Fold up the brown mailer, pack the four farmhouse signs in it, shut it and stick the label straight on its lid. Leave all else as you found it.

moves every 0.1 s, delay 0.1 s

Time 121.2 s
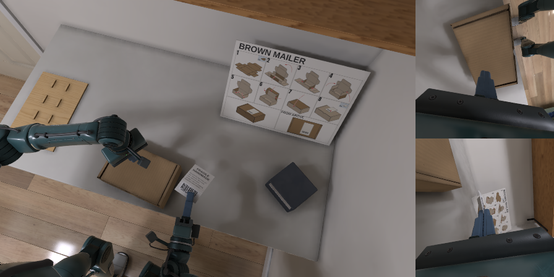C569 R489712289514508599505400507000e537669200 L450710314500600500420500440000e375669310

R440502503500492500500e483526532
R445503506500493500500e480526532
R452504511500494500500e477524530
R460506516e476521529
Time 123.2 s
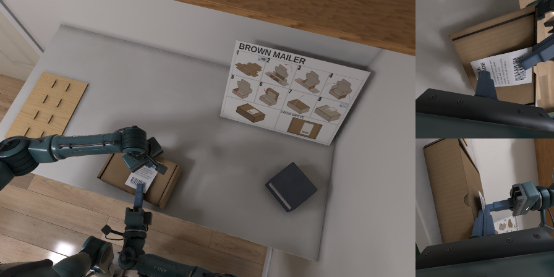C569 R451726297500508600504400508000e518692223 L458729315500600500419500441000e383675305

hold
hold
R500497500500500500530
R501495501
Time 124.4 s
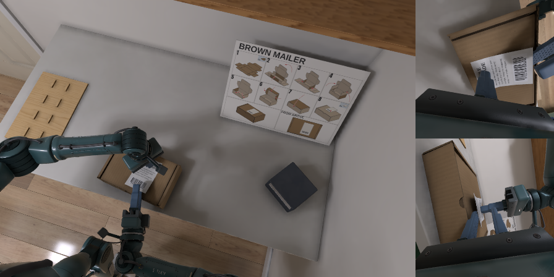C569 R449722294499508600504400508030e519691222 L459729315500600500419501441000e383675305

R530483471500496500500e532470470 L493490483
R542479472500495500500e538457458 L490498476
R547476472501495501500e536449447 L492509482
R543477474501495501500e526450445 L497514492
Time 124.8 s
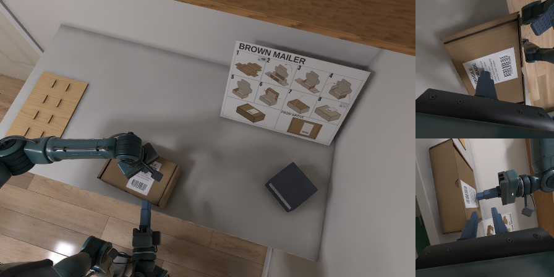C569 R461716281494508599503400509030e531680208 L455726308500600500419500441000e380676306

R526487485500497500500 L499510498
R509496495 L499502500
L498495497
L496488492
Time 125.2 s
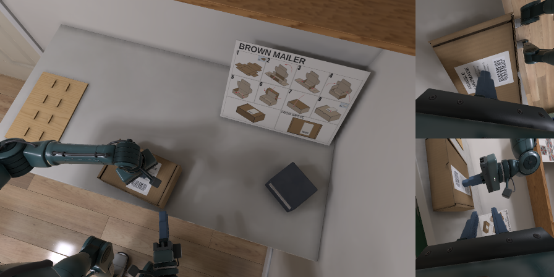C569 R473709274489508599503400508030e538666193 L455729306501600501419501441000e379678305

L493489483
L490498476
L492509482
L496515493
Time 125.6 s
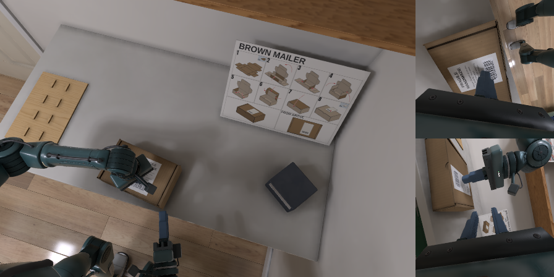C569 R473709274489508599503400508030e538666193 L452726299500600500419500441000e376679306

L499512498
L500502500
L500489500
L500477500
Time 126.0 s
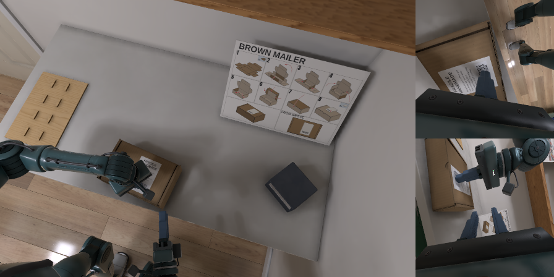C569 R473709274489508599503400508030e538666193 L451729298500600500420501441000e375681305

L500480500
hold
hold
hold
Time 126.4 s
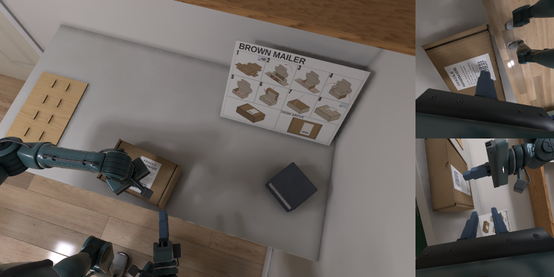C569 R473709274489508599503400508030e538666193 L451723297500600500419500441000e376678306

L495479501500500500540e496487507
L487459503500500500540e490469516
R500500500 L473458507500500500540e476461520
L462467511500500500540e464466517
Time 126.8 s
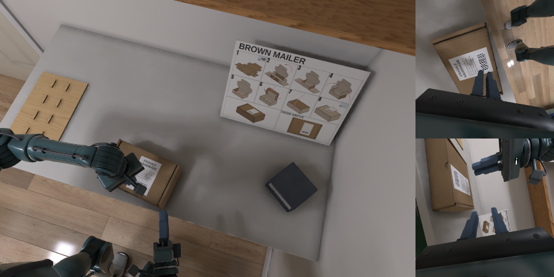C569 R473709274489508599503400508030e538666193 L447712298500600500419501441012e374672309

L457470513500500500534e458468513
L459472512e459473508
L475482507
L491494503
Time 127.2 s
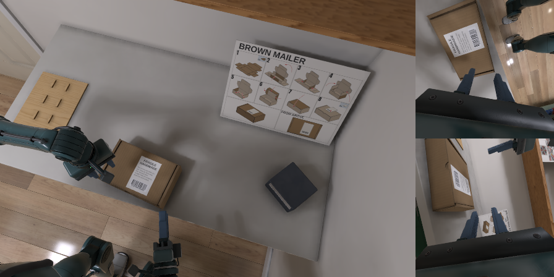C569 R473709274489508599503400508030e538666193 L430699304501600501420501441048e357658315

hold
hold
hold
hold
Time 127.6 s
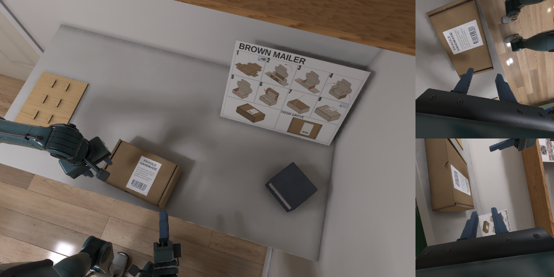C569 R473709274489508599503400508030e538666193 L429699304500600500419501441050e355657315

hold
hold
hold
hold
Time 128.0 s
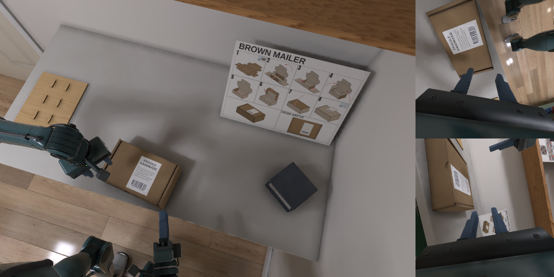C569 R473709274489508599503400508030e538666193 L429699304500600500419501441050e355657315

hold
hold
hold
hold
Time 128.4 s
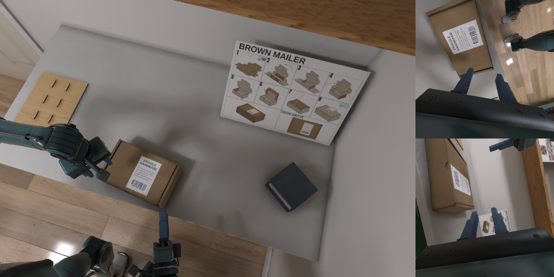C569 R473709274489508599503400508030e538666193 L429699304500600500419501441050e355657315

done
